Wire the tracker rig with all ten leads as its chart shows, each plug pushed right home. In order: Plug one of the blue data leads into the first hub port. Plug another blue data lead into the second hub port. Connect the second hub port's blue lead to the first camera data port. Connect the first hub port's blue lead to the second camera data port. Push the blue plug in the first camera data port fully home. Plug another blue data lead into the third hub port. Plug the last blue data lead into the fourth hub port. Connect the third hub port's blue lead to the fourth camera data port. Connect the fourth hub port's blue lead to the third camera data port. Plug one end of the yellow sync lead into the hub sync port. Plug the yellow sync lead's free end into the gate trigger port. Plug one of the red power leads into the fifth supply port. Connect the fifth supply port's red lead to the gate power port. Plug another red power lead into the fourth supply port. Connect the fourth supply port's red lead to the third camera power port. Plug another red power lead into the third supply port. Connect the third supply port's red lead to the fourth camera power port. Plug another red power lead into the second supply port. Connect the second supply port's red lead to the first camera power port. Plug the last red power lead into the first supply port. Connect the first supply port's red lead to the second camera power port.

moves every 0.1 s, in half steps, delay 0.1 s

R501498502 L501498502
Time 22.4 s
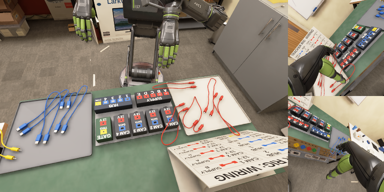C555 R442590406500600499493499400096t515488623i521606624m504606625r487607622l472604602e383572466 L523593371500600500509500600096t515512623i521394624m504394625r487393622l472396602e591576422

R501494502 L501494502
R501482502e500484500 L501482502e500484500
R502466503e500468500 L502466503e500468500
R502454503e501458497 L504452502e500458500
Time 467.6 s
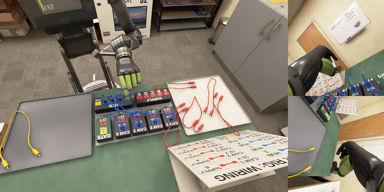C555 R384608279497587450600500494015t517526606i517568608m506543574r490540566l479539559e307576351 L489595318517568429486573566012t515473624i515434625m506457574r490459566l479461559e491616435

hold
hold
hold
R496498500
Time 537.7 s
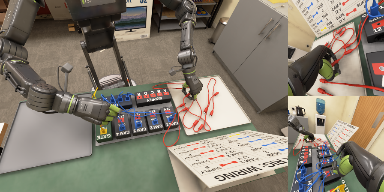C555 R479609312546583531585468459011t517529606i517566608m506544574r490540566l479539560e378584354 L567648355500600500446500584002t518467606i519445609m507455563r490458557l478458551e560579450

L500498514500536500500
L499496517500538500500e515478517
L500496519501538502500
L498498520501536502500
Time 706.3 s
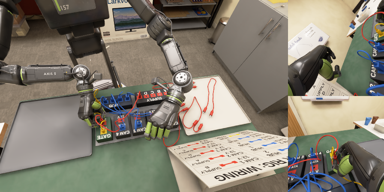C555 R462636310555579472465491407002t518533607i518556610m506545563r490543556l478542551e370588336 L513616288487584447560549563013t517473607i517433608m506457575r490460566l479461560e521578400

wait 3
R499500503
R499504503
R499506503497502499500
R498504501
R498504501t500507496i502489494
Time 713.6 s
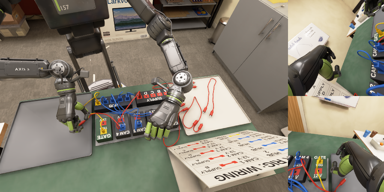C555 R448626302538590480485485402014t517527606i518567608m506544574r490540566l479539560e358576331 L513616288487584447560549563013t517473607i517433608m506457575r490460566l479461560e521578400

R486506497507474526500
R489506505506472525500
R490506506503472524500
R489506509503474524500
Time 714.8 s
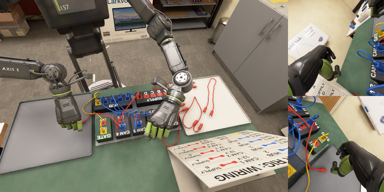C555 R438633308487598488551496414014t517527606i518567608m506544574r490540566l479539560e357563327 L513616288487584447560549563013t517473607i517433608m506457575r490460566l479461560e520578400

R484508543492476521500
R487506536493480516500
R491504524496488512500
R496500512497494507500
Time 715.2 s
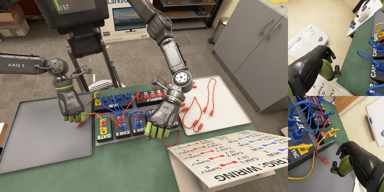C555 R435634315478596481563499422014t517527606i518567608m506544574r490540566l479539560e358563327 L513616288487584447560549563013t517473607i517433608m506457575r490460566l479461560e520578400

hold
hold
hold
R499504503498500504500
R501512502494500509500
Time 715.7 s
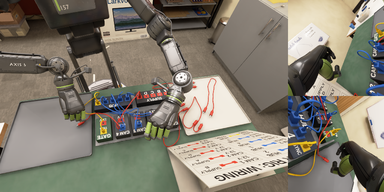C555 R434634315476595480564500423014t517527606i518567608m506544574r490540566l479539560e358563327 L513616288487584447560549563013t517473607i517433608m506457575r490460566l479461560e520578400

R502522503488498515500e542510495
R503528505482498520500
R504532502480498524500
R503534505481498526500
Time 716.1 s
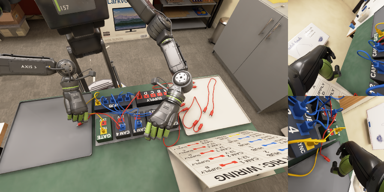C555 R434639315467590471565500424014t517527606i518567608m506544574r490540566l479539560e366566326 L513616288487584447560549563013t517473607i517433608m506457575r490460566l479461560e521578400

R501534506480498524500
R502534503480498522500
R502530503486498516500
R499522503490500511500
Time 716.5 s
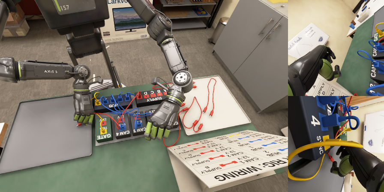C555 R435646315452577458566500424014t517527606i518567608m506544574r490540566l479539560e378572328 L513616288487584447560549563013t517473607i517433608m506457575r490460566l479461560e521578400

R499518503
R499516503e511504503
R498510501
R498506501
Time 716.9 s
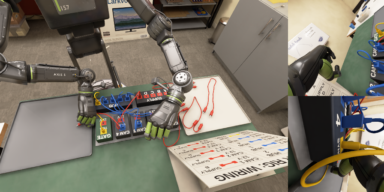C555 R435651315448573455566500424014t517527606i518567608m506544574r490540566l479539560e383575329 L513616288487584447560549563013t517473607i517433608m506457575r490460566l479461560e521578400

hold
hold
Ri499501501
hold
Rt500505501i500496501
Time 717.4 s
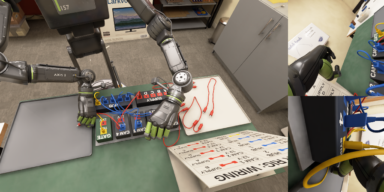C555 R435652315449573455565500424014t517527606i517566607m506544574r490540566l479539560e383575330 L513616288487584447560549563013t517473607i517433608m506457575r490460566l479461560e521578400

hold
Ri501495500
Ri501495500
Rt501502500i501495500
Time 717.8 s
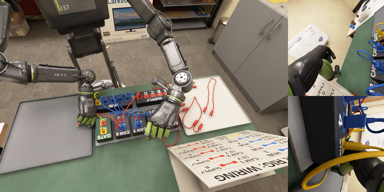C555 R435651315449573455566499424009t517531607i518564608m506544574r490540566l479539560e383575329 L513616288487584447560549563013t517473607i517433608m506457575r490460566l479461560e521578400

Ri501495500
Rt501497499i501494499
hold
Ri501494499
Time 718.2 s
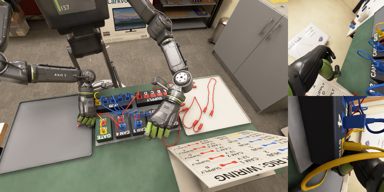C555 R435651315449573455565499424007t517531606i518562608m506544574r490540566l479539560e383575329 L513616288487584447560549563013t517473607i517433608m506457575r490460566l479461560e521578400

hold
Ri501495500
Ri501494500
Ri500499499
Rt500506498i501494496m500500499r500500499l500500499
Rt501511496i502489494m500500497r500500497l500500497
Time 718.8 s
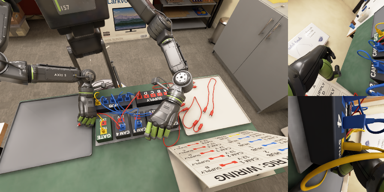C555 R435651315449573455565499424008t518529606i518560608m506544574r490540566l479539560e383575329 L513616288487584447560549563013t517473607i517433608m506457575r490460566l479461560e521578400

Rt501514494i503486492
Ri502488494m500500497r500500497
Rt501512495m500500497r500500497l501501498
Rt501513494i501487494m500500497l501501498
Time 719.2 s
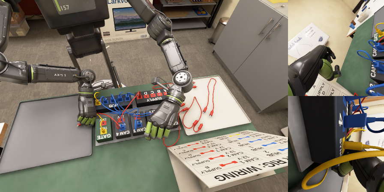C555 R435651315448573455565499424002t518533606i522556606m506544570r490540563l479540557e383575330 L513616288487584447560549563013t517473607i517433608m506457575r490460566l479461560e521578400

R499508510t502513493m500500497r500500497l501501498
R500506512t502514493i498487493m500500497r500500497l500500498
R499496510
R500486507t503514492m500500497r500501497l500500498
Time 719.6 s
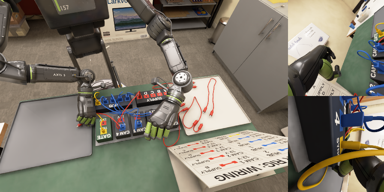C555 R435651315449573455565500424001t516534607i520556608m507544566r490540559l479540554e382575329 L513616288487584447560549563013t517473607i517433608m506457575r490460566l479461560e521578400

R498470501t504512492i501487492m500500497l500501498
R498464501t503508495i501491495
R498470501t502506496i500493496m500501498r500501499l500501498
R498478501
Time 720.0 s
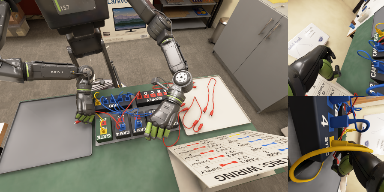C555 R435645315449573455566500425002t519533607i519556608m507544563r490541557l478541552e381573328 L513615288487584447560549563013t517473607i517433608m506457575r490460566l479461560e521578400

Ri501493496r500502499
hold
R499498503
hold
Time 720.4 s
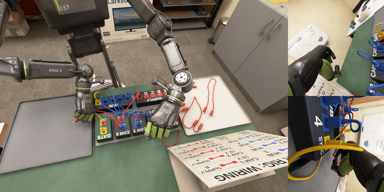C555 R435643315449573455566500424002t519533607i519556608m507545562r490543556l478542550e381571328 L513616288487584447560549563013t517473607i517433608m506457575r490460566l479461560e521578400

R500496500 L498494504
R502480496502502496500 L491486512496500500500
R505460490506506491500 L484476524489500502500
R510434482512508485500e478458488 L472468543482500502500
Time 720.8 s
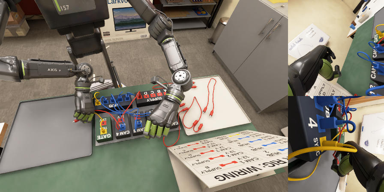C555 R435639314450576458564500423002t519533607i519556608m507545562r490543556l478542550e379569327 L512613290487582444560552561013t517473607i517433608m506457575r490460566l479461560e524580404

R516414476513512480500e470448486 L460462557474498504500
R518402472516514476500e467444488 L452460567470498505500
R517400471517514475500 L449462567466498502500
R516410473516516473500 L450462564463498502500
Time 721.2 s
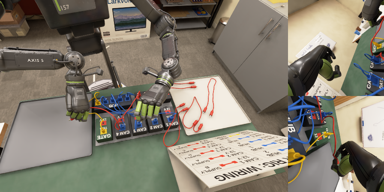C555 R439623309459586470557499418002t519533607i519556608m507545562r490543556l478542550e374560325 L504606301486570430558563551013t517473607i517433608m506457575r490460566l479461560e530586418

R514428477514516473500 L451460561464498503500
R513456483514516473500 L454458562465498500500e479554565
R513480490515518472500 L454462562467498499500e469556559
R513494494514518470500 L464470553473498498500e466550547
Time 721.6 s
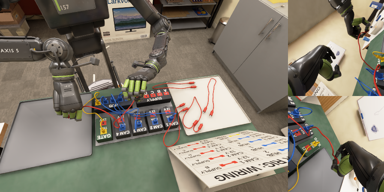C555 R443610305477596487545499411002t519533607i519556608m507545562r490543556l478542550e367555324 L492595316488546412557576532013t517473607i517433608m506457575r490460566l479461560e527600438

R511498495512516469500 L475478536481500500500
R510498496509516469500 L487486517490500499500
R510498496509518469500
R512498497509518469500 L498498501
